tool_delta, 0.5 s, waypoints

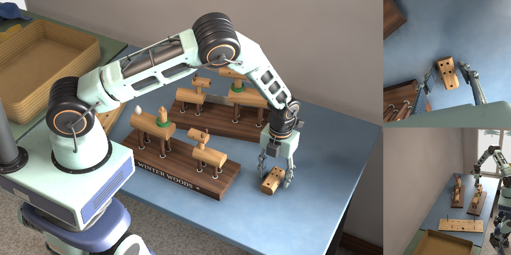R 227 1180 1053, 0 100 -1, 84 0 -54, 66. Base. Camera 1208, -1 68 73, 100 2 0

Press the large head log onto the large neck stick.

R500500500500500500447 B500500500
